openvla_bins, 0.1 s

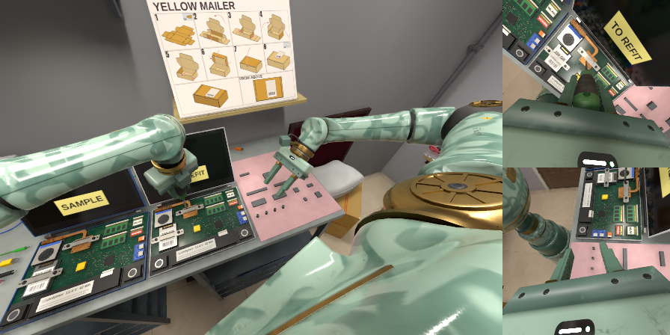R 71 60 529, -57 79 23, -58 -58 57, 49. L -205 63 482, -18 58 79, 61 -57 55, 33. Base. Head -36 46. Camera 586, 0 -69 -72

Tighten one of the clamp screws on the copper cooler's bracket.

128 128 128 128 128 128 113 121 125 130 125 110 96 54 128 128 128 128 128
